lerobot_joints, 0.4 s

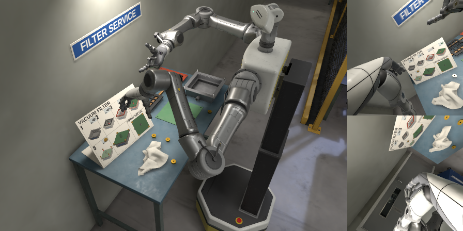R joints 90 30 -74 94 -69 8 -16, 536 280 575, 11 88 46, 2 46 -89, 74, tips 9 -10 133, 17 112 134, 6 47 80, -11 43 71. L joints -9 80 40 135 82 -90 36, 440 490 457, 0 0 -100, -100 0 0, 104, tips 9 10 133, 25 -112 135, 7 -113 135, -11 -113 131. Torso joints 852. Base. Camera -108 1209 1250, 34 -65 -68, -88 -47 0
{"right_j1.pos": 90.2, "right_j2.pos": 30.0, "right_j3.pos": -74.5, "right_j4.pos": 93.8, "right_j5.pos": -68.6, "right_j6.pos": 8.4, "right_j7.pos": -16.0, "right_grip.pos": 71, "right_thumb_x.pos": 8.7, "right_thumb_y.pos": -10.1, "right_thumb_z.pos": 133.0, "right_index_x.pos": 16.6, "right_index_y.pos": 112.3, "right_index_z.pos": 133.8, "right_middle_x.pos": 6.5, "right_middle_y.pos": 47.2, "right_middle_z.pos": 80.3, "right_ring_x.pos": -11.2, "right_ring_y.pos": 42.9, "right_ring_z.pos": 71.4, "left_j1.pos": -8.6, "left_j2.pos": 79.8, "left_j3.pos": 40.1, "left_j4.pos": 135.1, "left_j5.pos": 82.3, "left_j6.pos": -90.1, "left_j7.pos": 36.2, "left_grip.pos": 100, "left_thumb_x.pos": 8.8, "left_thumb_y.pos": 9.9, "left_thumb_z.pos": 133.1, "left_index_x.pos": 24.9, "left_index_y.pos": -112.5, "left_index_z.pos": 134.8, "left_middle_x.pos": 6.5, "left_middle_y.pos": -112.6, "left_middle_z.pos": 135.3, "left_ring_x.pos": -11.3, "left_ring_y.pos": -113.2, "left_ring_z.pos": 131.3, "t1.pos": 852.3, "forward.pos": 0.0, "left.pos": 0.0, "turn_left.pos": 0.0}

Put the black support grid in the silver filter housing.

{"right_j1.pos": 83.8, "right_j2.pos": 28.7, "right_j3.pos": -78.7, "right_j4.pos": 92.0, "right_j5.pos": -35.1, "right_j6.pos": -22.1, "right_j7.pos": 11.5, "right_grip.pos": 71, "right_thumb_x.pos": 8.8, "right_thumb_y.pos": -9.9, "right_thumb_z.pos": 133.1, "right_index_x.pos": 16.6, "right_index_y.pos": 112.3, "right_index_z.pos": 133.8, "right_middle_x.pos": 6.4, "right_middle_y.pos": 47.2, "right_middle_z.pos": 80.2, "right_ring_x.pos": -11.2, "right_ring_y.pos": 42.9, "right_ring_z.pos": 71.3, "left_j1.pos": -8.4, "left_j2.pos": 80.0, "left_j3.pos": 40.2, "left_j4.pos": 135.0, "left_j5.pos": 82.5, "left_j6.pos": -90.2, "left_j7.pos": 36.2, "left_grip.pos": 100, "left_thumb_x.pos": 8.8, "left_thumb_y.pos": 9.9, "left_thumb_z.pos": 133.1, "left_index_x.pos": 24.9, "left_index_y.pos": -112.5, "left_index_z.pos": 134.8, "left_middle_x.pos": 6.5, "left_middle_y.pos": -112.6, "left_middle_z.pos": 135.3, "left_ring_x.pos": -11.3, "left_ring_y.pos": -113.2, "left_ring_z.pos": 131.3, "t1.pos": 850.9, "forward.pos": -0.1, "left.pos": 0.0, "turn_left.pos": 0.0}
